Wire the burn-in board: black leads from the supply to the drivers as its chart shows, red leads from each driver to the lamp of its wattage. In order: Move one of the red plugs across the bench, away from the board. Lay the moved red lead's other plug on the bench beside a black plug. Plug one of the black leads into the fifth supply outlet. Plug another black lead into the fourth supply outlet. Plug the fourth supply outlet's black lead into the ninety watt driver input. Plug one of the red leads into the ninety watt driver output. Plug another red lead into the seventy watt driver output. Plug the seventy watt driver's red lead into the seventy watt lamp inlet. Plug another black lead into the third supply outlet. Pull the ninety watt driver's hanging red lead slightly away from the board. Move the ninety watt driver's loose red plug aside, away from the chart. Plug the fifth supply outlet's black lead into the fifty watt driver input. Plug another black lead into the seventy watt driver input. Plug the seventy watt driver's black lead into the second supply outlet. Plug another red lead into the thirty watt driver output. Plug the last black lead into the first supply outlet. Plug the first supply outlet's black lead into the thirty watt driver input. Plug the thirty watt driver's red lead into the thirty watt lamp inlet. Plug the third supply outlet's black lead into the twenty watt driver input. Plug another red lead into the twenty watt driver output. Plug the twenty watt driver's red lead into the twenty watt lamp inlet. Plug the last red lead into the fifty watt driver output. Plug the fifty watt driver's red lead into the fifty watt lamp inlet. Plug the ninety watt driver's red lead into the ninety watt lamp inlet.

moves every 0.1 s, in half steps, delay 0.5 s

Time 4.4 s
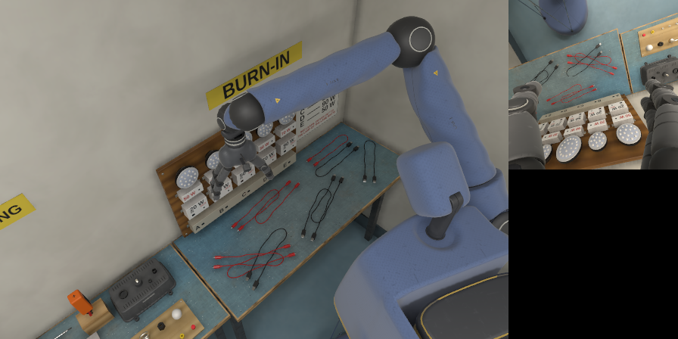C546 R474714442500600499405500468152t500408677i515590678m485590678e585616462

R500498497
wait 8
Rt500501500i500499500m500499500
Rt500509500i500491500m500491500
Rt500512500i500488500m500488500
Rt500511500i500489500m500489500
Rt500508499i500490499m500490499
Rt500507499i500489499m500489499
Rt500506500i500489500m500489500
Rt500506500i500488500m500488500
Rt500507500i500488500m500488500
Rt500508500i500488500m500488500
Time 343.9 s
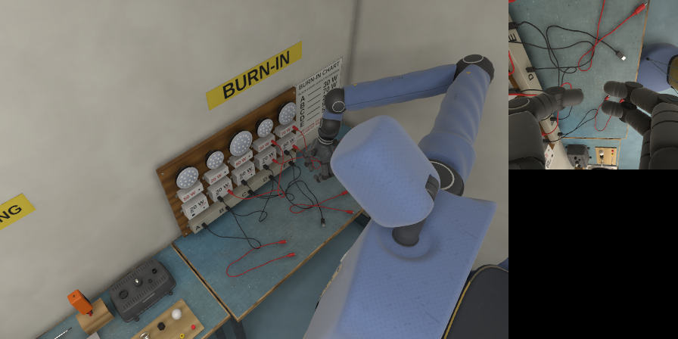C546 R543792509482598491567506426025t500475659i515523660m485523660e660674508

R515578476500440500500e455510523
R512584479500442500500e447516526
R511588480500444500500
R507590484500450500500
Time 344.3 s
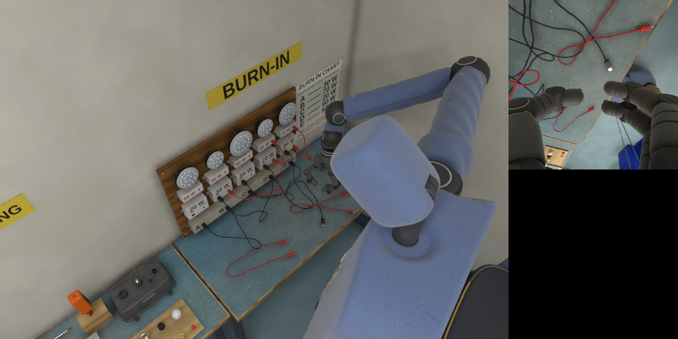C546 R547807503487598484592506462025t500475659i515523660m485523660e656676510

R504586490500458500500
R501574496501472501500
R500560497501484501500
R501544496
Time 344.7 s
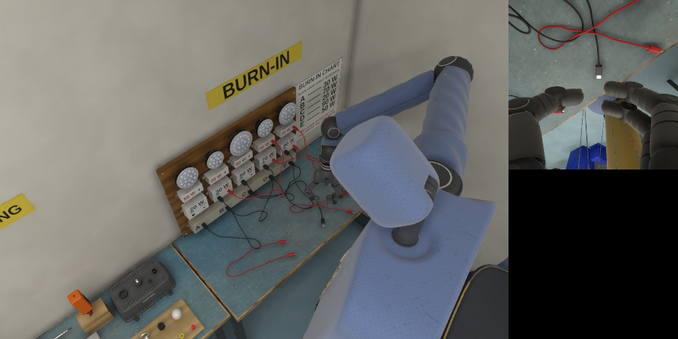C546 R549823499494598480600506498025t500475659i515523660m485523660e645679516

R503528497
R501514499
R500504497
hold
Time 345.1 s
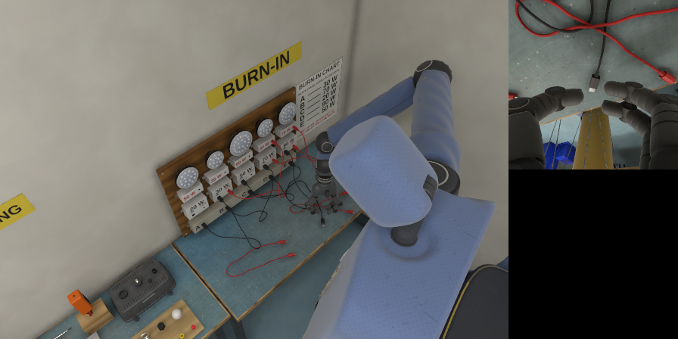C546 R550841498499598479598506521025t500475659i515523660m485523660e633684520

hold
hold
R500514497
R499532496500502500500
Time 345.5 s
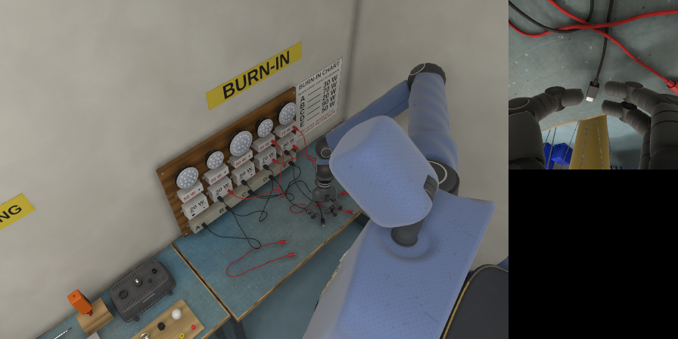C546 R550844498498598479598506521025t500475659i515523660m485523660e631686520

R499536496
R500528497500502500500
R501520499
R501516496
R500512497i500501503
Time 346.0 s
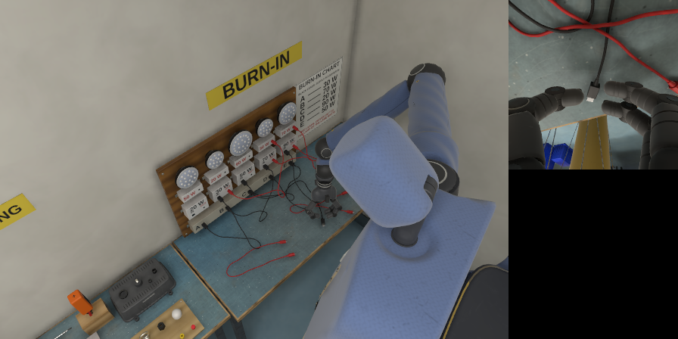C546 R549847498498598479598506520025t500475659i515523660m485523660e629688521

hold
Ri500502506
R497508497499500501500t500501500
Ri500503507
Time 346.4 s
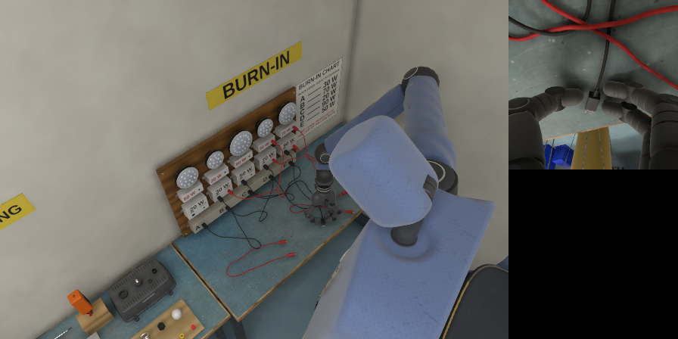C546 R550852498499598479598506519025t500475659i515522657m485523660e627690521

Rt500505500i500500505m500496500
Rt500505500i500499504
Ri500498503m500495500
Rt500503500m500495500
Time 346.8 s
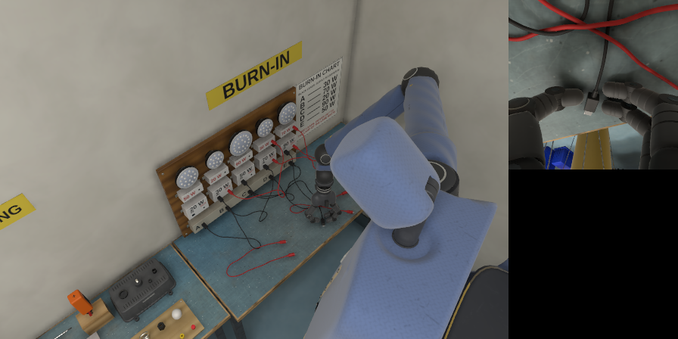C546 R550852498499598480598505519024t500475659i515521656m485523660e627690521

Rt500503500m500495500
Rt500503500m500495500
Rt500499500i500503503m500500499
Rt500500499i500501503m500499499
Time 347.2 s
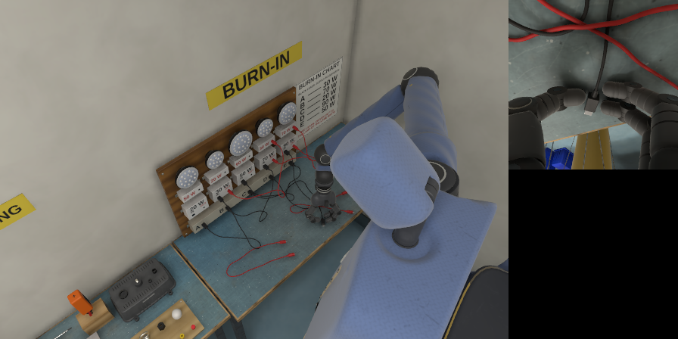C546 R550852498499598481598504519018t500480659i515521657m485520660e627690521

Rt500502498i500500502m500498498
Rt500503498m500497499
Ri500499503
Rm500497499
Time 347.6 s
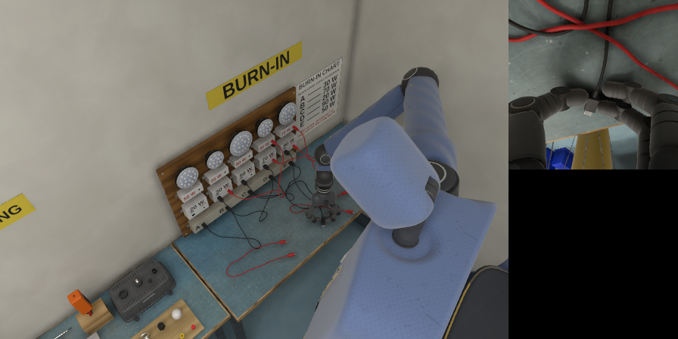C546 R550852498499598481598504519014t500482659i515521657m485516660e627690521

hold
hold
Ri500499503
hold
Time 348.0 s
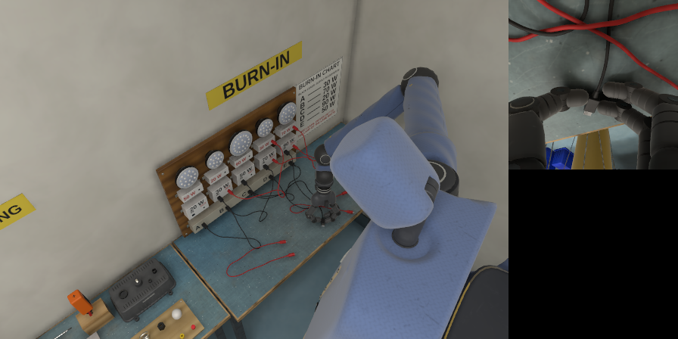C546 R550852498499598481598505519014t500483657i515521656m485516659e627690521

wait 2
R497504497t500506497i500496502m500494497
R497500497t500510494i500492500m500490495
R496496493t500511494i500492500m500489495
R494490486t500512494i500493500m500488495
R487474476t500512493
R478456465t500510495i500497500m500489496
R457446453t500508496i500498500m500490496
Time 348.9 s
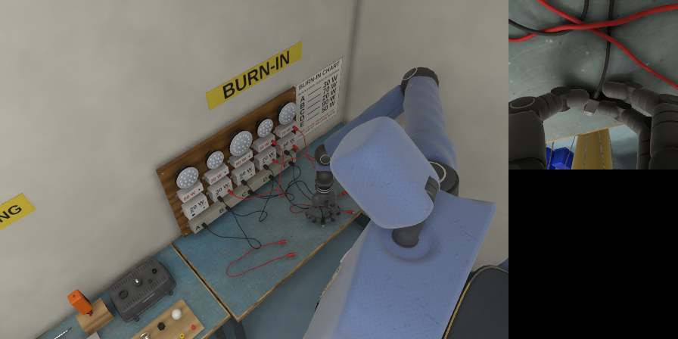C546 R550852498499598481598505519012t500483657i515520656m485516659e627690521

R438448440t500509495i500497499m500489495
R415450432500502500500t500511494i500495499m500487495e432496518
R407452429500506500500t500508495i500497499m500490496e421500518
R404452430500518500500t500507497i500499500m500491497e425506514
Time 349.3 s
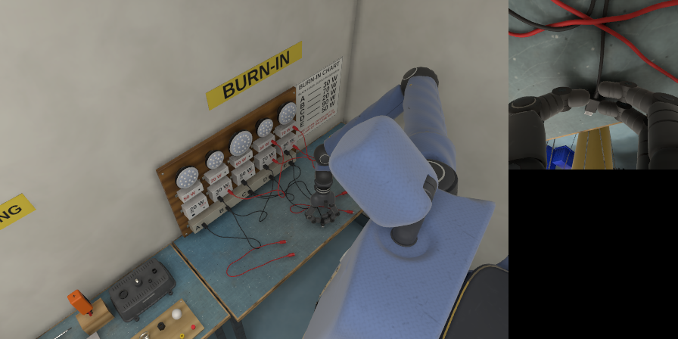C546 R547848494498598480598506519009t500484658i515516657m485517660e627689521

R411456431499532499500t500509496i500497499m500489496e434506511
R414456431500542500500t500510494i500496498m500488495
R415458435500548500500t500512493i500494497m500487494
R417462439499552501500t500513492i500493497m500485493
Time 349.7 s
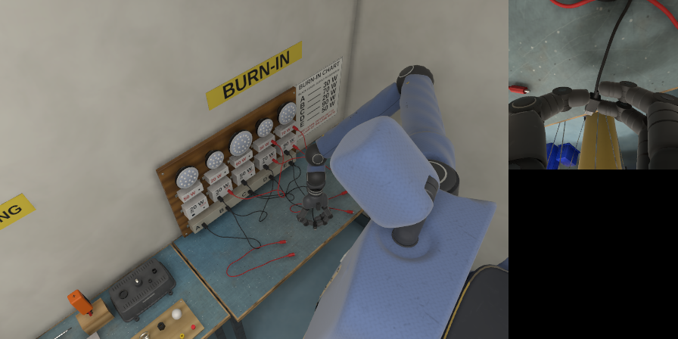C546 R534839483498598480598506518009t500484658i515516658m485516661e616688524

R418464443499554501500t500515491i500492496m500484492
R421466449500556503500e435504501
R423466450501556501500e429504501
R423468450501556501500e425506500
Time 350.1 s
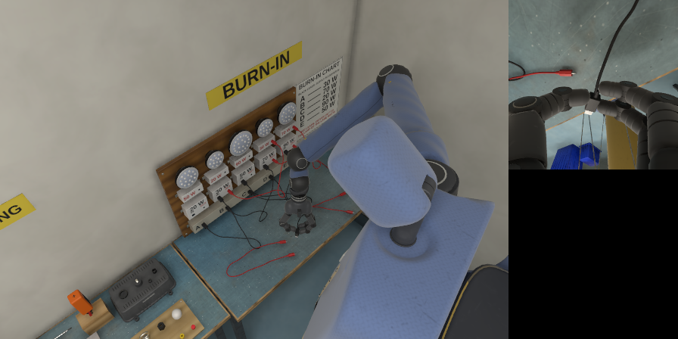C546 R515830470494598481600505494009t500484659i515516659m485516661e602690527

R424470452499556501500
R423470453499558501500
R424472455500560500500
R423472456501558501500
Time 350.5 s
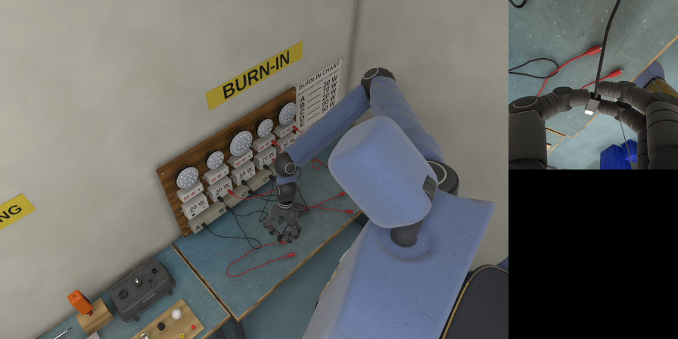C546 R496822458486598486587506452008t500485659i515514658m485516661e587691527

R421472458501558501500e392500479
R419472463501558501500
R416472469501558501500
R413472477500558500500
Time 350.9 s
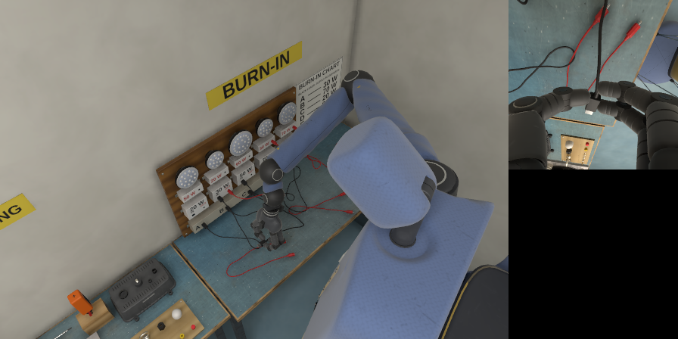C546 R482817450481598491565505424008t500485659i515514658m485516661e568694526

R411474489500558500500
R415478507501554501500e420484470
R423484525501552501500
R430492549501550501500e453474480
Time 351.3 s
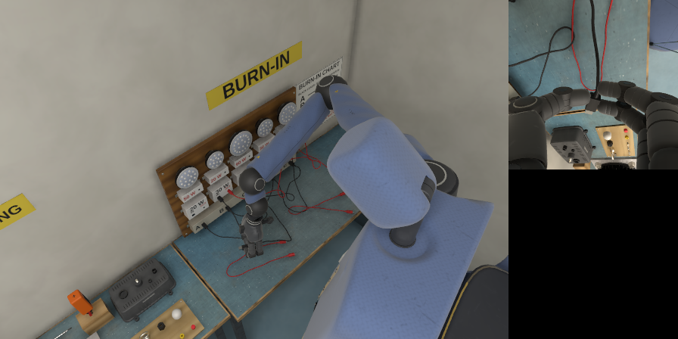C546 R465812443479598500528506404008t500485659i515514658m485516661e545694521

R432498568500550500500e460464484
R432504576501548501500e469476486
R432510579501546501500e474498486
R438514573501536501500e477508486
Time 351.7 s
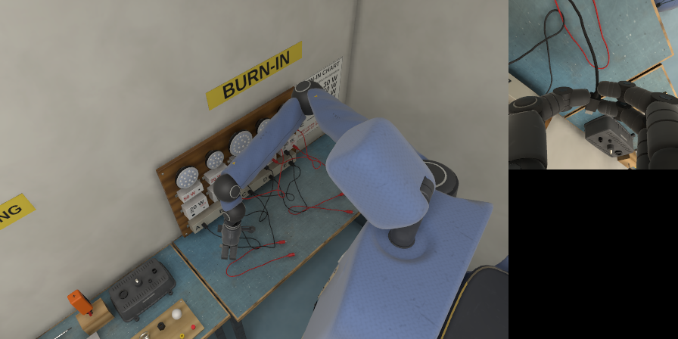C546 R445807444481598508484505401008t500485659i515514658m485516661e528691515

R447514563501526501500
R458514552501516501500
R467512540
R478506526
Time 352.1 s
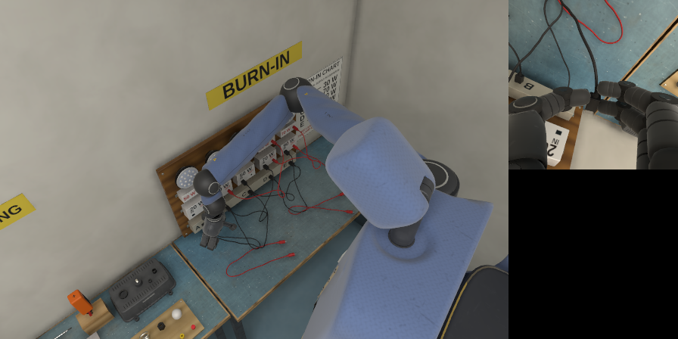C546 R433808458485598514454506411008t500485659i515514658m485516661e520686511

R486502514501500501500
R494500506t500512493i500495498m500486494
Rt500511493i500496498m500487494
hold
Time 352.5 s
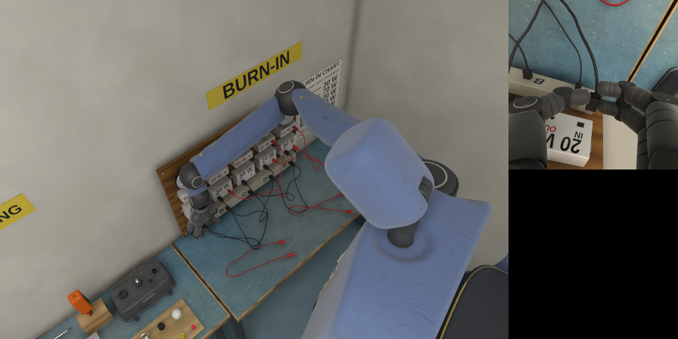C546 R421813472488598516440506421008t500485659i515514658m485516661e517688510

hold
R499496504500498503500
R495494511500494506500
R492494514m500486494
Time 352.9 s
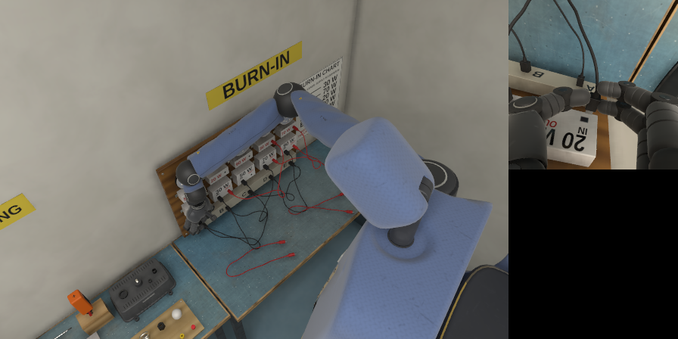C546 R419813474487598517439506421008t500485659i515515658m485516662e517689509

R490496510m500487494
R492498506
R493500504
R494500503
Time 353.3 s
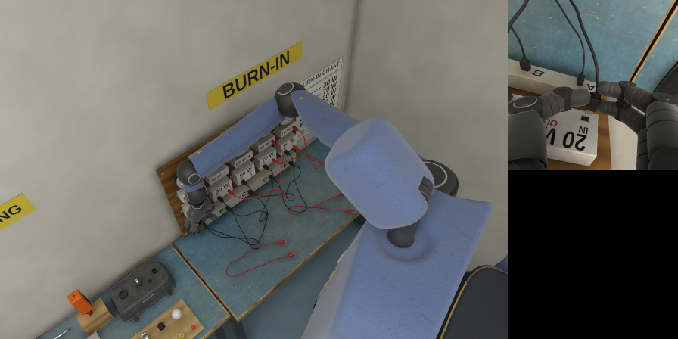C546 R419813476485597516441504419008t500485659i515515659m485516662e519689510

R496498504
R496498504
R496496504
Rt500512492i500495497m500486493
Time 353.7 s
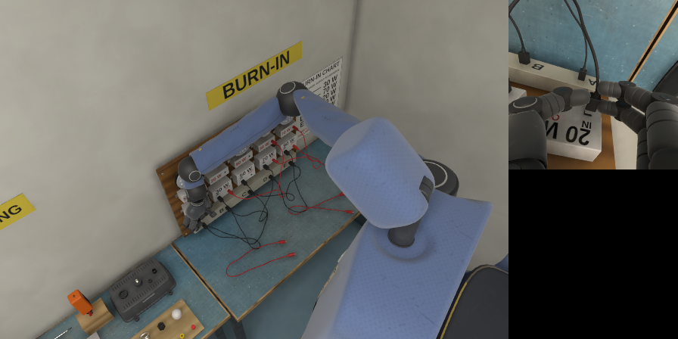C546 R417813478484597516441504419008t500485659i515515659m485516662e519689510

Rt500514492i500493497m500484493
Rt500515491i500492496m500483492
hold
hold
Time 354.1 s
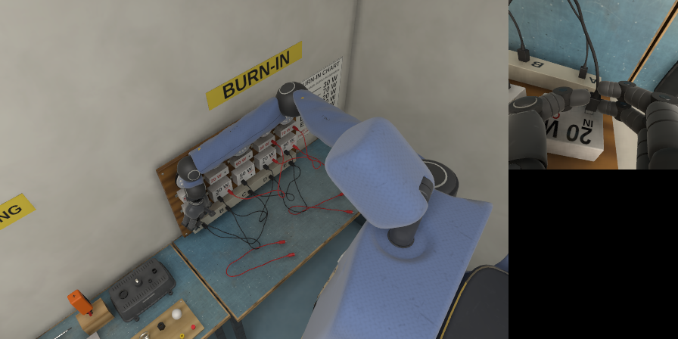C546 R416813479484597516442504419008t500485659i515515658m485516662e519689510

R496498501
R493498504
R490498507
R490498507
R489496509
R486496512
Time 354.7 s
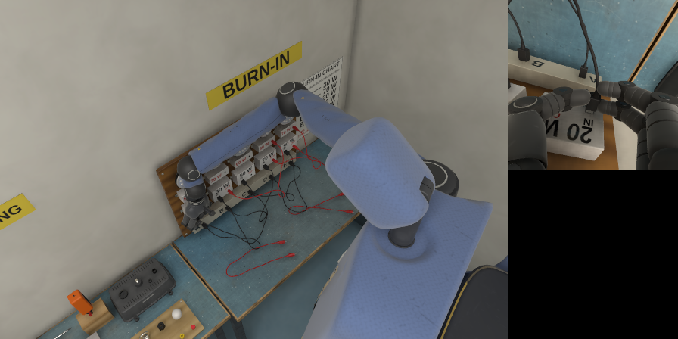C546 R416813479484597516442504419008t500485659i515514658m485517662e519689510

hold
R492498506
R494496503
R499496499
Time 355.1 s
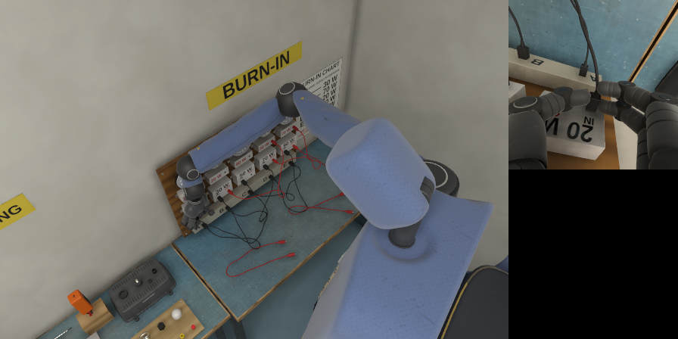C546 R415813480484597516442504419008t500485659i515514658m485517662e518689510

R501496496
R503496494e496494499
R504496493e494496497
Rt500513492i500494497m500484493
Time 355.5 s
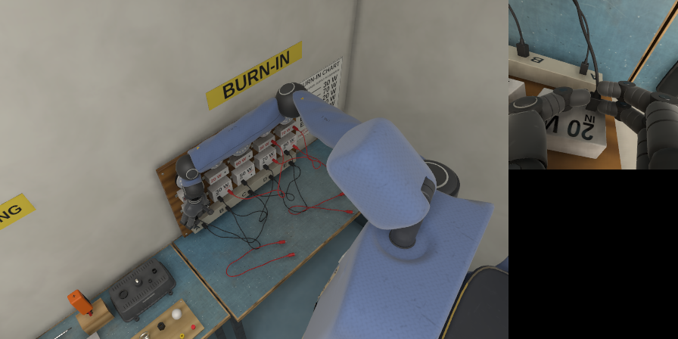C546 R414813481484597516442504419008t500485659i515514658m485517662e518689510

Rt500512493i500495498m500486494
Rt500513492i500494497m500485493
Rt500515491i500493496m500484492
Rt500512492i500494497m500486493
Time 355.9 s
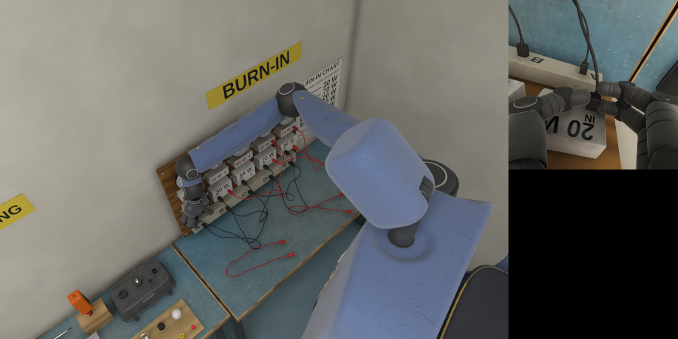C546 R415813481484597517441504419008t500485659i515514658m485516662e518688510

Rt500504496i500500499m500494496
Rt500495500i500505501m500503498
Rt500492500i500507501m500505498
Rt500492500i500506501m500506498
R501496499500500500500t500495499
Rt500499499m500502500
hold
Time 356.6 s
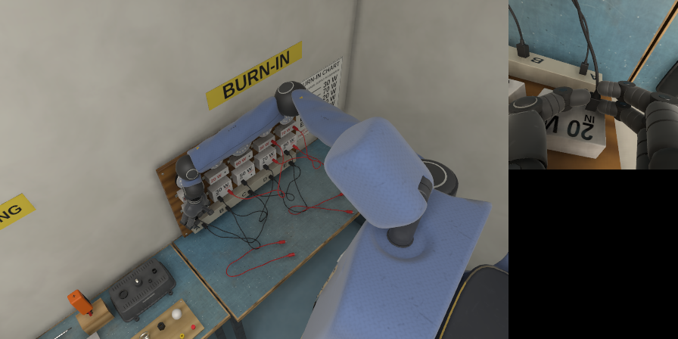C546 R415813481484597516441504419009t500484659i515515659m485516662e518688510

R501496493m500499501
R508490486
R518480476
R529470467
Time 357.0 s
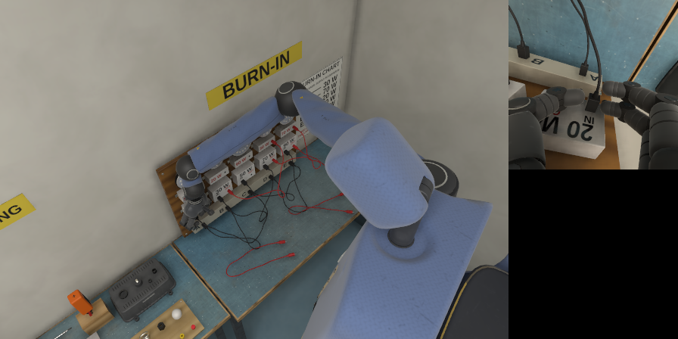C546 R415813481485597516442504419023t500476658i515522660m485522659e518688510

R540470461500492500500
R547476462499482499500
R556488468500470497500i500499500
R562496473500456497500e554492527
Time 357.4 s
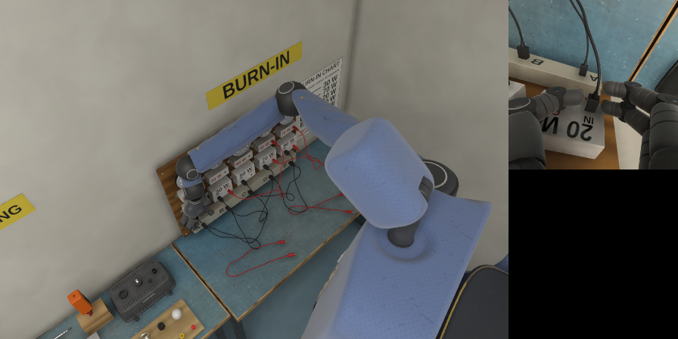C546 R416812479485597516441504419023t500477658i515522660m485521660e519687511

R565502479500444497500e561490529
R563504483497438497500e567492529
R561506486497438497500e567498526
R558508489497438497500e564498523
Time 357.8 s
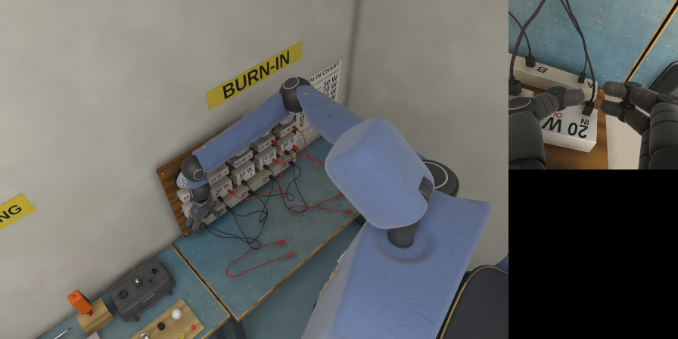C546 R424807472483597515449504414022t500477658i515522660m485521660e525685514

R552508489500438497500e556494520
R549510492500438497500e553498517
R548510491500436497500e547496515
R547510495500436497500e543492513
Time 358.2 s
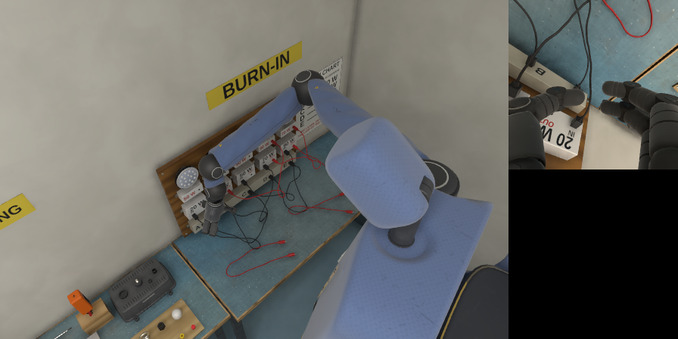C546 R437808468480598507486505401022t500477658i515521660m485521660e538683520

R544508492500438497500e533494509
R544508492500438497500e528494508
R541508492500438497500e526492508
R539506494500438497500e517488505
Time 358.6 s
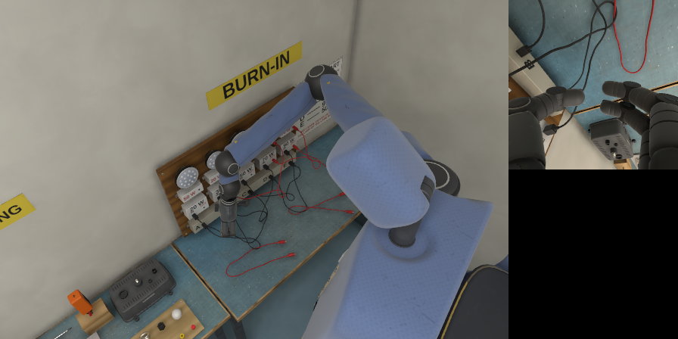C546 R449811466481598497537505407022t500477658i515521660m485521660e548681523

R541508492500436497500
R539510491501436499500
R538508492501438499500
R538506492501438499500e496488499
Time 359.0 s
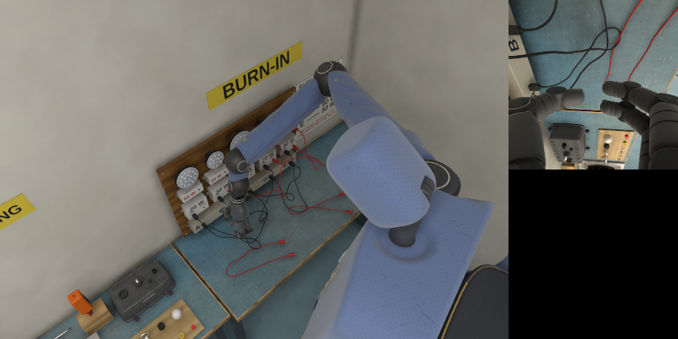C546 R458813465485598490574504432022t500477658i515521660m485521660e553680525

R539506491501436499500e493484499
R538508489501436499500
R539510488501438499500
R538506489501438499500
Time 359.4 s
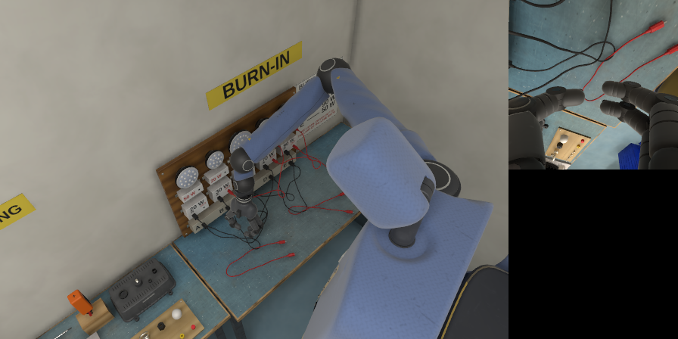C546 R466815464490598485594504467022t500477658i515521660m485521660e555677525

R539506491501436499500
R538506489501436499500
R538508487503438500500
R541510484503438500500
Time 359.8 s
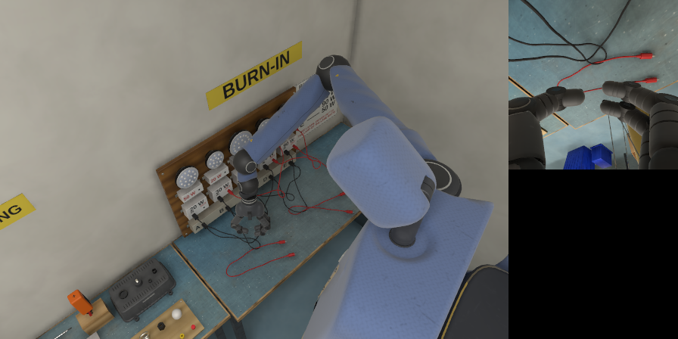C546 R474817462498599483599504512022t500477658i515521660m485521660e553675525

R542510485501436499500
R544512487501436499500
R544514487500436500500
R545516485501438501500
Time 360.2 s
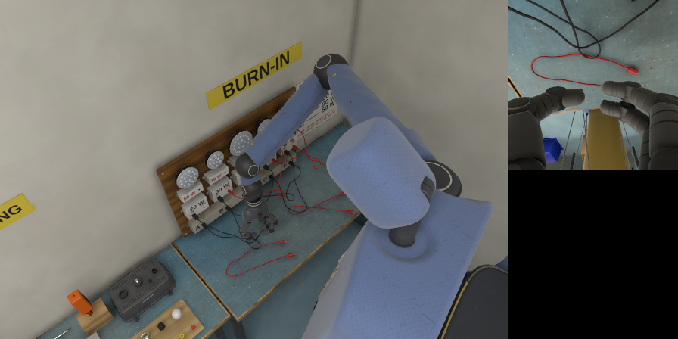C546 R482819461505599485584504555022t500477658i515521660m485521660e550673524

R545520485501438501500e533562507
R546524484500438500500e535570506
R549534486500438500500e535572504
R544536487501440501500e516550498
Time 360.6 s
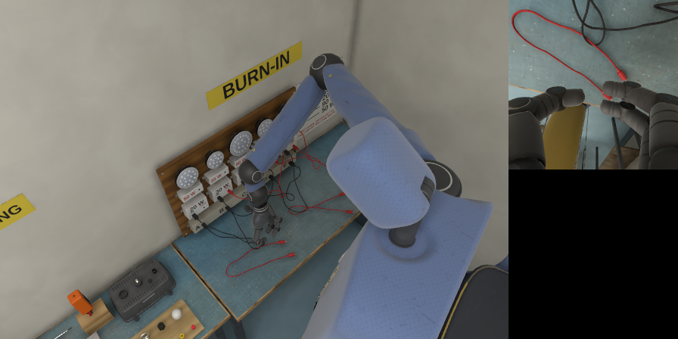C546 R491822458511599490551503586022t500477658i515521660m485521660e547672523

R539544485501446501500
R528542488501452501500
R521544490500462500500
R513540493500470500500
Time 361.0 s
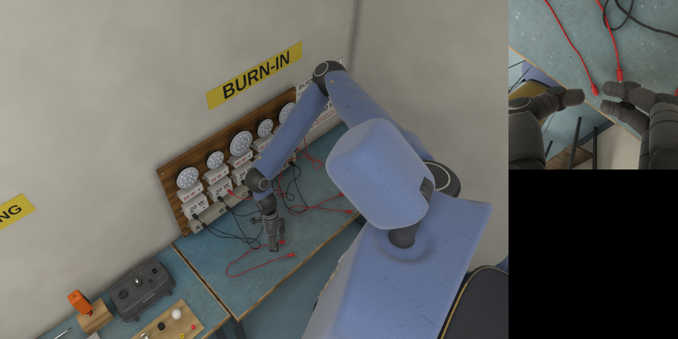C546 R500827456513599495507504600022t500477658i515521660m485521660e552683524

R507532496500480500500
R503524497500490500500
R501514499
hold
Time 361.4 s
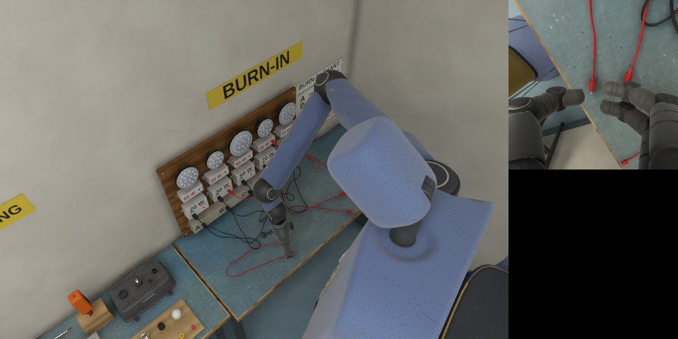C546 R508838453513599501467503594022t500477658i515521660m485521660e551691523

hold
R500500497
R501514496
R504530496501500501500
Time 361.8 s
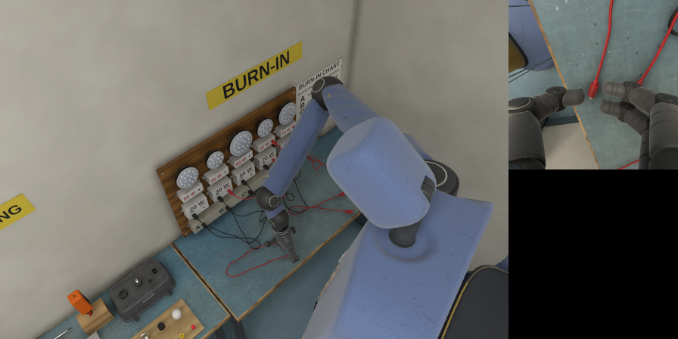C546 R509843453513599502458504591022t500477658i515521660m485521660e550694522

R503536497
R501532499
R500524497
R500518497
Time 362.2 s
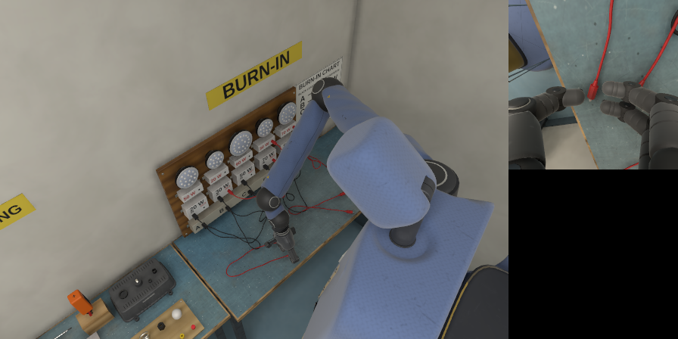C546 R509845453512599502459504591022t500477658i515521660m485521660e550695522

R500510497i500501501
Ri500502503
Rt500500501i500503504
Rm500501500
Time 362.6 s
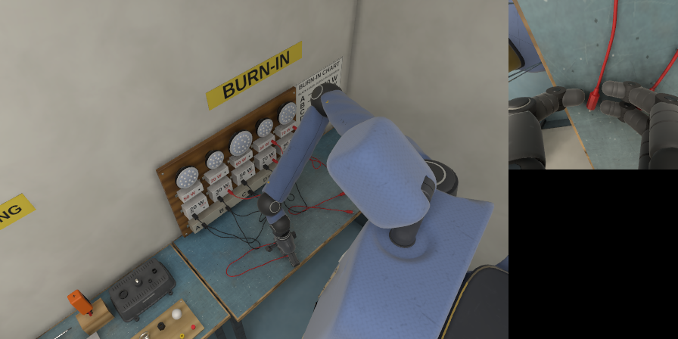C546 R510852453512599502459503591022t500477658i515520659m485521660e550700521

Rt500504501i500500504m500496500
R500508497i500498503m500495500
Rt500504501m500495500
Rt500503501i500498503m500495500
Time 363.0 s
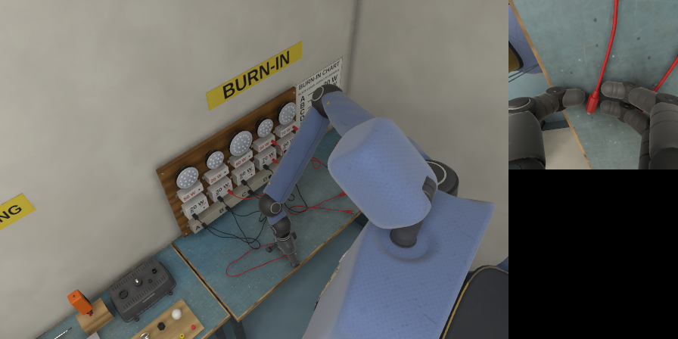C546 R509852453511599502459502591021t500477658i515520657m485521660e550701521

Rt500503501i500498503m500496500
hold
Rt500498501i500498503m500499500
Ri500498502
Rt500499500i500502502
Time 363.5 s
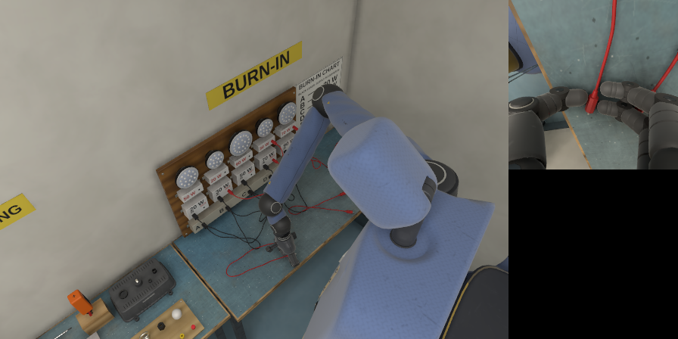C546 R509852454511599502459502591012t500482658i515518658m485515660e551701521

Rt500501500i500502502m500498499
Rt500503499i500500501m500496498
Rt500504499i500499501m500495498
Rm500496498
